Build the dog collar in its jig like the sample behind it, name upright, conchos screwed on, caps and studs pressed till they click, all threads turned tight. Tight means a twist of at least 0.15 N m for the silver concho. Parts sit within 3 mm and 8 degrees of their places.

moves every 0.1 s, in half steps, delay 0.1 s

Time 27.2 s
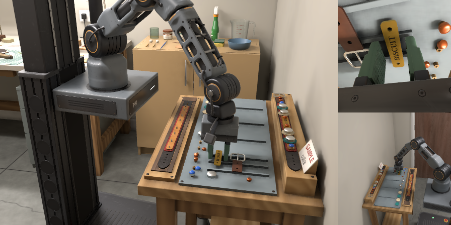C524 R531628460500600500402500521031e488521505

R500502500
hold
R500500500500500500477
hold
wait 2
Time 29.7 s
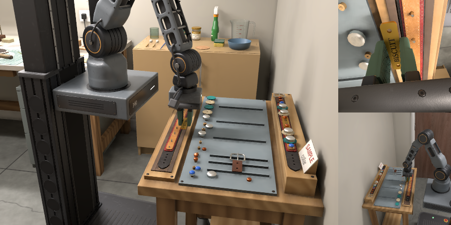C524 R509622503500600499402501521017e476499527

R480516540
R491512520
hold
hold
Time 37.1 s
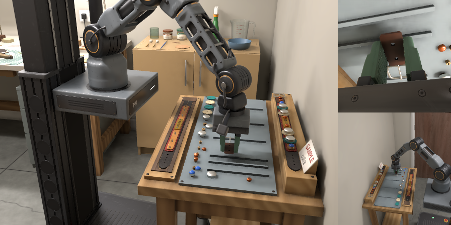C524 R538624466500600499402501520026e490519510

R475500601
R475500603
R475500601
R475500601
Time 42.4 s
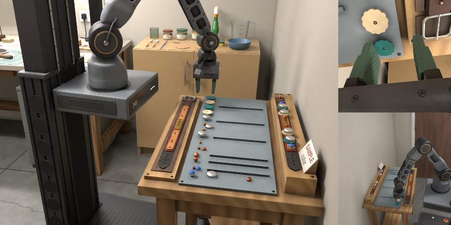C524 R535621571500600500402500520048e488502561

R515512508
R504504501
hold
hold
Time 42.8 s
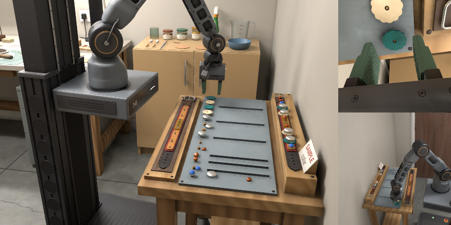C524 R539624573500600500402500520048e492505563

R500514500
R500526500
R500526500
R502518500
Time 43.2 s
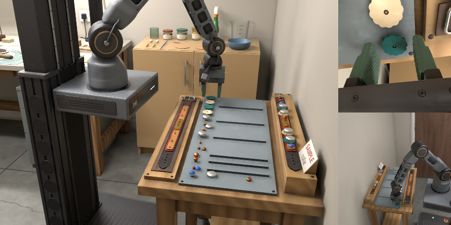C524 R539627573500600500402500520048e493506563

R500512500
R500508500
hold
hold
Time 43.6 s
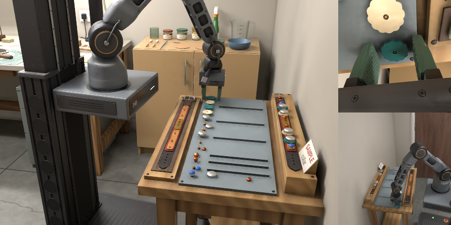C524 R540630573500600500402500520048e495508564

R500498500500500500477
hold
R500500500
hold
hold
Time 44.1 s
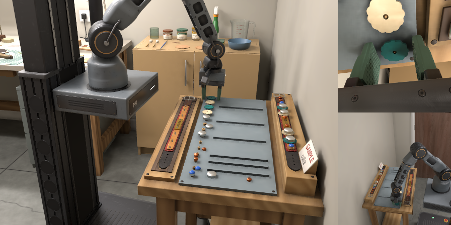C524 R540630573500600500402500520042e495508564

hold
hold
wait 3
R500490500
R497478496
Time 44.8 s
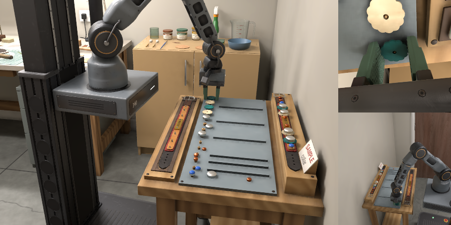C524 R540629573500600500402500520034e495508564

R483466478
R465464459
R448476439
R436492425
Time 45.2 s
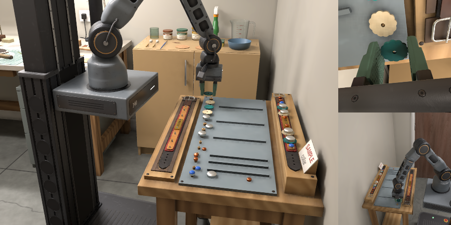C524 R535623567501600500402501520034e490503560

R431500420
R431500420
R436500425
R443502432
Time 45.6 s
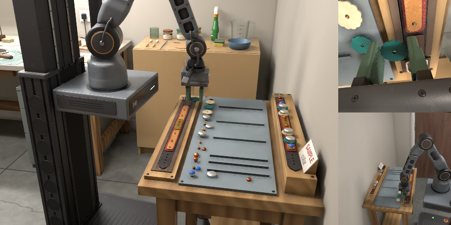C524 R520622550501600501402500520034e482497552

R458510448
R472516466
R485512484
R495504495
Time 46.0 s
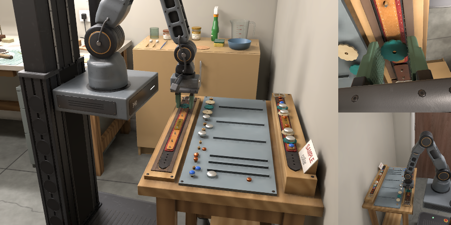C524 R512625540500600500402500520034e479496546

hold
hold
hold
R500502500
R500506500
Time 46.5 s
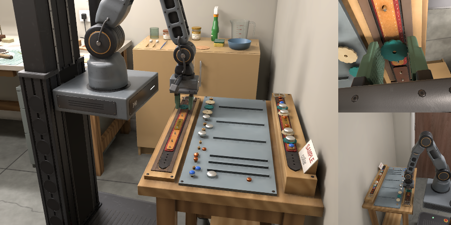C524 R511625540500600500402500520034e480496545

R500510500
R500510500
R500510500
R500510500
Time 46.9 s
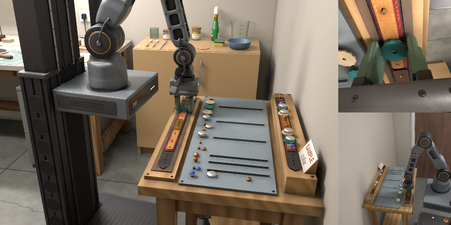C524 R511627540500600500402500520034e482497545

R500508500
hold
hold
R500500500500500500510
R500500500500500500507
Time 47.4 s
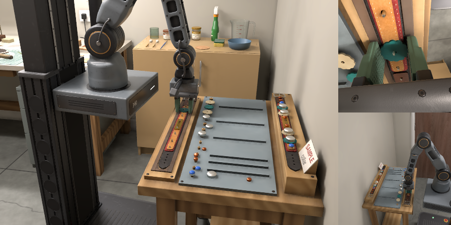C524 R511628540500600500402500520034e483498545

hold
hold
hold
hold
R500486500
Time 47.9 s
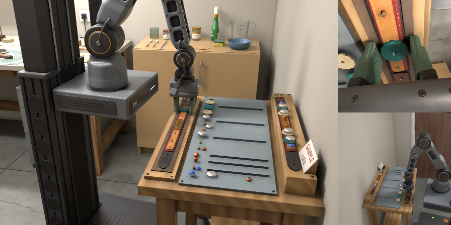C524 R511628540500600500402500520041e483498545

R505472503500500500507
R523466519
R544468538
R565478555
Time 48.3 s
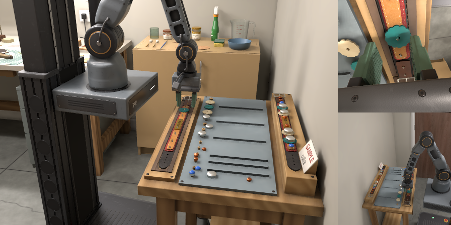C524 R515622542500600500402500520041e479496547

R577492563
R579502565
R570504560
R553510544
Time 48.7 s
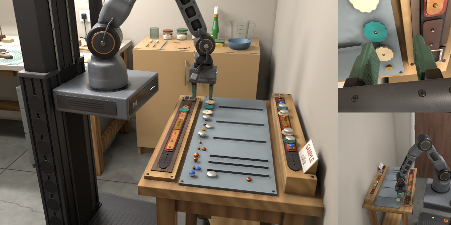C524 R531621556500600500402500520048e484499553

R535516529
R518514513
hold
R500500500
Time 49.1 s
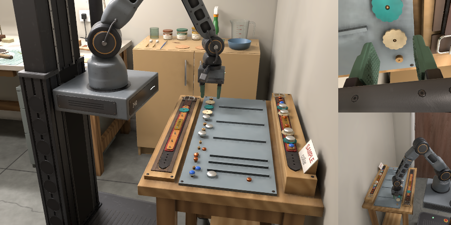C524 R537623562500600500402500520048e490503557

hold
R500502500
R500514500
R500526500500502500500
R500528500
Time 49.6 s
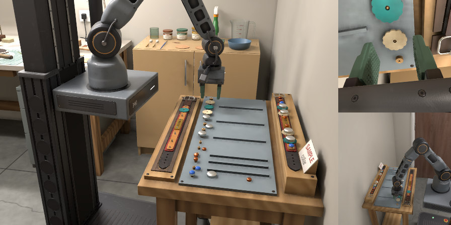C524 R537624562500600500402500520048e491503557

R500522500
R500514500
R500506500
hold
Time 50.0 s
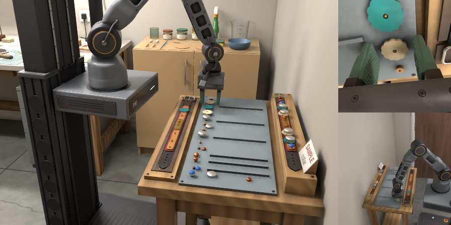C524 R537629562500600500402500521048e494506557

R500500500500500500476
hold
hold
hold
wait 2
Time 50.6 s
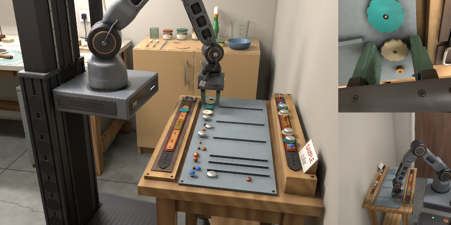C524 R537629562500600500402500521038e495506557

hold
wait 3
R500490500
R495478497
R481468479
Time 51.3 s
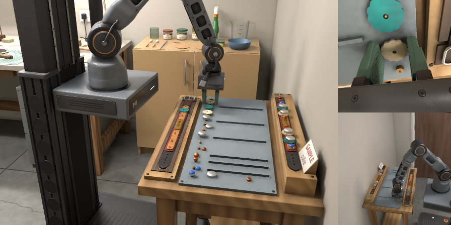C524 R537629562500600500402500521034e494506557

R465464457
R450476437
R437492423
R431500418
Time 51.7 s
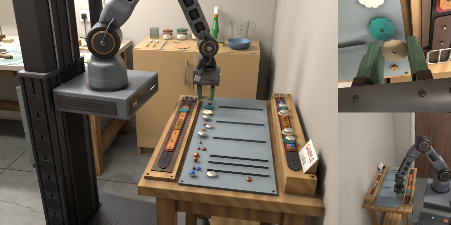C524 R530622553501600500402500521034e486500553

R431500420
R436502425498498500500
R443504430
R457510446
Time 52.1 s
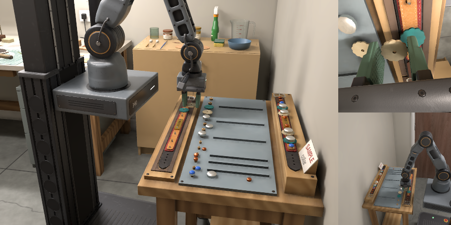C524 R516622536501600500402501520034e479496544

R472516464
R485512482
R495504495500500500500
hold
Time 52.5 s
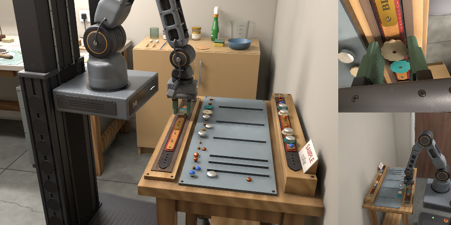C524 R509625527500600500402500520034e478497539

hold
hold
R500502500
R500506500
R502510500
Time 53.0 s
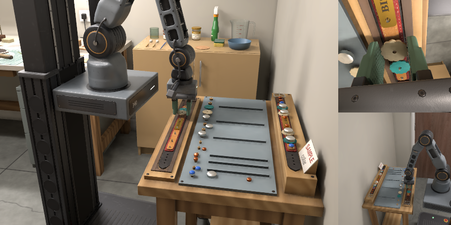C524 R509625527500600500402500520034e479497539

R500512500
R500510500
R500510500
hold
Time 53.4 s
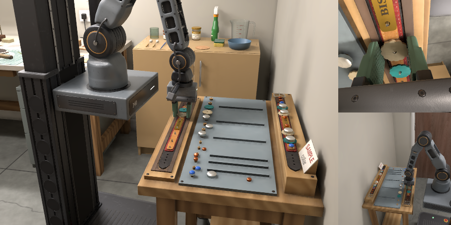C524 R509627527500600500402500520034e481498538

hold
R500500500
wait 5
R500500500500500500510
R500500500500500500507
hold
hold
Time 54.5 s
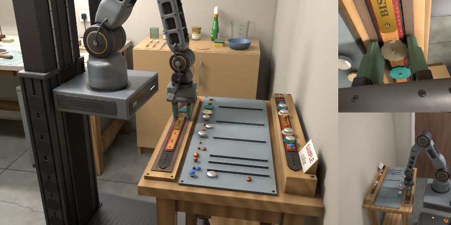C524 R509628527500600500402500520035e481498538

hold
hold
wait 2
R500488500
R507476503500500500507
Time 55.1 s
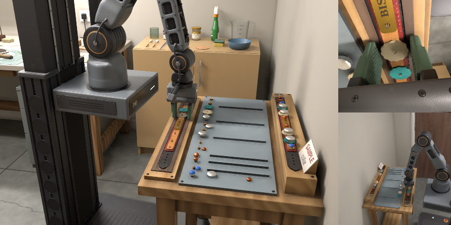C524 R509628527500600500402500520041e481498538

R533468515
R563470529500498500500
R583482538500496500500
R585496541500496500500
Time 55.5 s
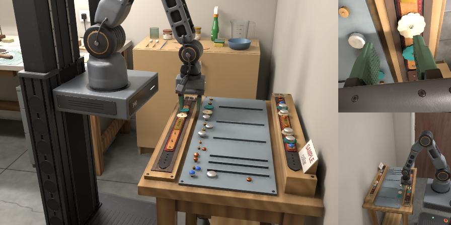C524 R518621532500600500402501519048e479496542

R572510533
R550518523502498500500
R524512510502498500500
R507504503
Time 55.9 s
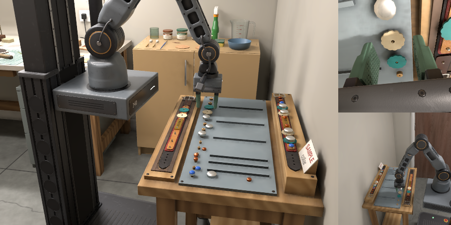C524 R532623538500600500401500517048e487501545

hold
hold
R500514500
R500526498
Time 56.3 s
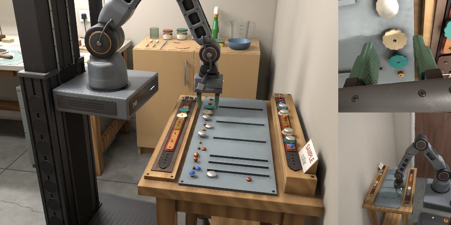C524 R532624538500600500401500517048e488502545

R500526498
R500520500
R498512500
R500506500
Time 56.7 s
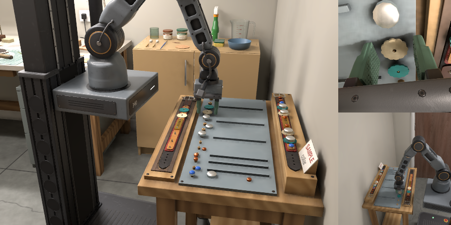C524 R532629538500600500401500517048e492504544

hold
hold
R500500500500500500476
hold
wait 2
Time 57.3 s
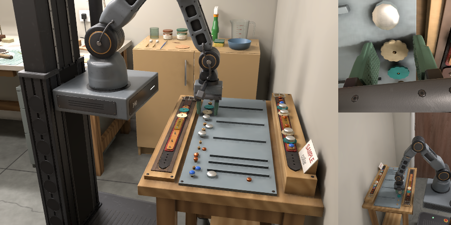C524 R532630538500600500401500517046e493505544

hold
hold
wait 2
R500490500
R497478496
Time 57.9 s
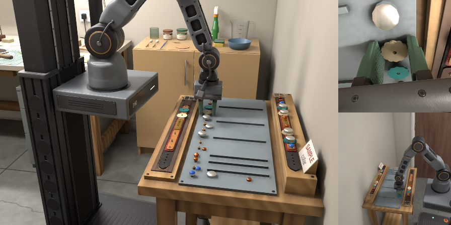C524 R532630538500600500401500517034e493505544

R486468478
R471464458
R456476436
R446492423498502500500
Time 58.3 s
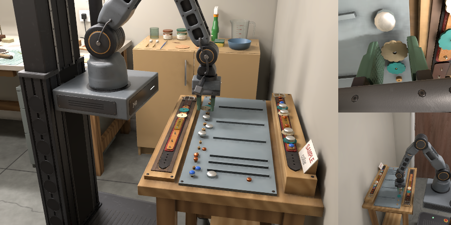C524 R529623534500600500401500517034e486501543

R445500417
R444500415
R442500414500502500500
R443500416
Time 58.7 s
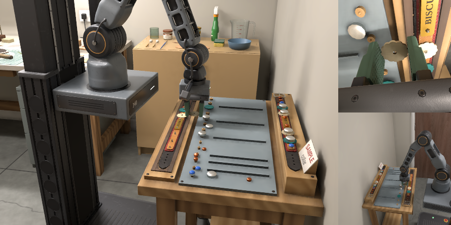C524 R517622516501600500402501518034e480498534

R445502421
R451504429498502502500
R463510445
R476516463
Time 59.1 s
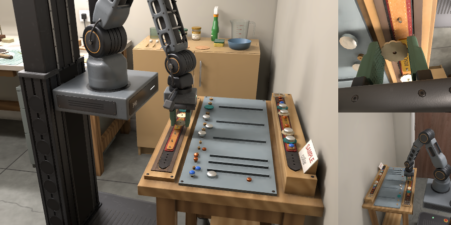C524 R505622499501600500402500519034e474498525

R489512481
hold
hold
R500500500
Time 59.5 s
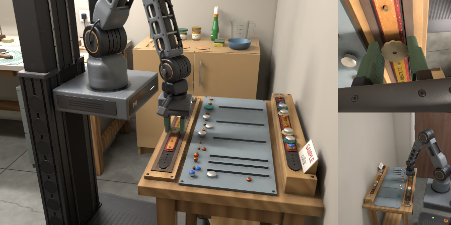C524 R502625494500600500402500519034e474500522

hold
R500504500500498500500
R500506500500496500500
R502508498
R500510498
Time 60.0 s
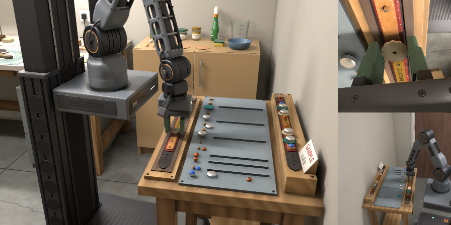C524 R502625494500600500402500518034e474500521

R500512500
R500512502
hold
R500502500
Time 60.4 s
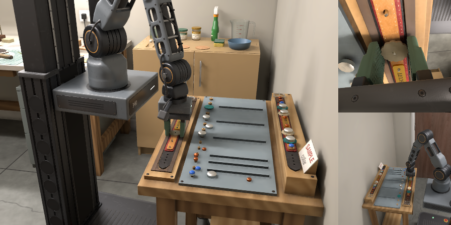C524 R502628494500600500402500518034e476502520

hold
hold
R500500500500500500510
R500500500500500500507
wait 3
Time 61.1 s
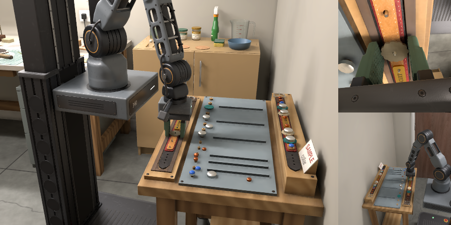C524 R502628494500600500402500518041e476502520

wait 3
R500488500
R503474504500500500507
R514468524500498498500
R528470548500494500500
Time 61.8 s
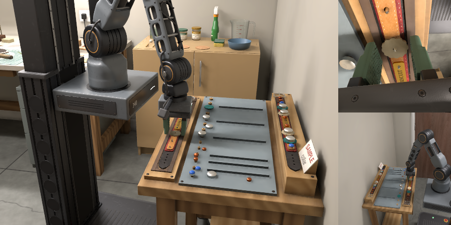C524 R502625494500600500402500518041e474500521

R541482569500492500500
R549494581500490500500
R550500587502490500500
R550500589502490500500
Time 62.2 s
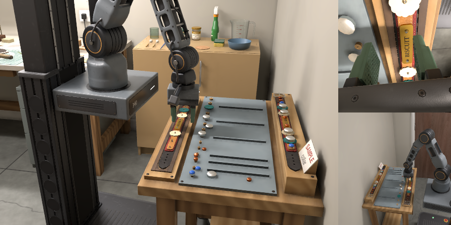C524 R510621508500600499401500512048e476497531

R552500587500490500500
R554500587500492500500
R552502587502492500500
R550502585502490498500
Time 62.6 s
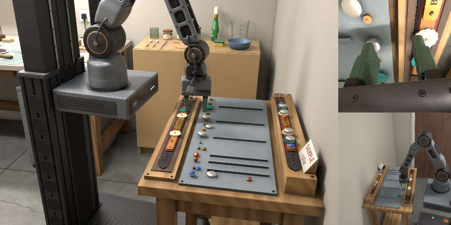C524 R522621527500600499400500505048e481498540

R549502581502490498500
R546502576502490500500
R535510557502492500500
R522518537502494500500
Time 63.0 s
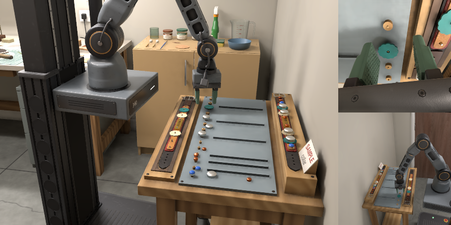C524 R532621545500600500400500498048e486500549

R511512519500496500500
R505504505
hold
hold
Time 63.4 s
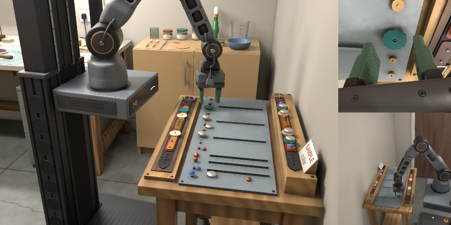C524 R535623550500600500400500494048e489502551

R500514500
R500528500
R500528500
R500518500
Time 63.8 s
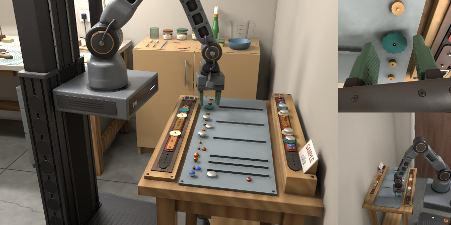C524 R535627550500600500400500494048e492504551

R500510500
R500506500
hold
hold
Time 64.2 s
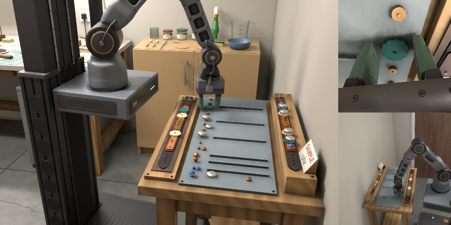C524 R535629550500600500400500494048e494505551

R500500498502500500476
hold
R500500500
hold
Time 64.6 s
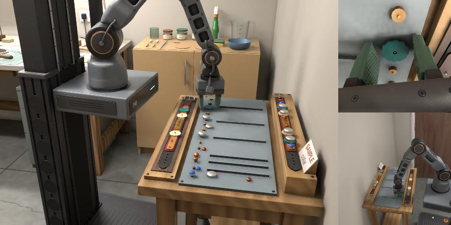C524 R535630550501600501400501495048e494505551

hold
hold
hold
hold
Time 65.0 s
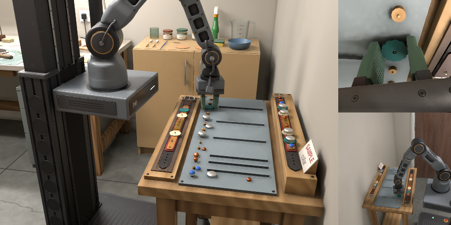C524 R535630550501600501400501495033e494505551

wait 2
R500490500
R497478496
R486468478
R477464453
R465474429
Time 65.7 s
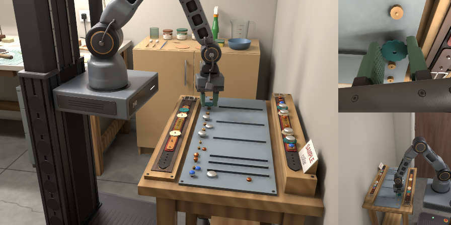C524 R534625548501600501400501494033e490503550

R457490416
R454500410498500500500
R451502408
R451500408
